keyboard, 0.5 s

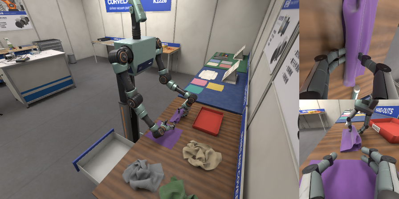R 175 868 922, 52 31 80, 84 0 -54, 59, tips 0 -39 146, 12 37 147, -12 38 147. L 314 882 1068, -29 94 19, -79 -34 51, 26, tips 0 28 146, 12 -15 147, -12 -15 147. Base. Camera 1716, -1 55 84, 100 2 0

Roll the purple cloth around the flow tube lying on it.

R> a5 w3 L> a7 f5 w5 i1 j1 x15
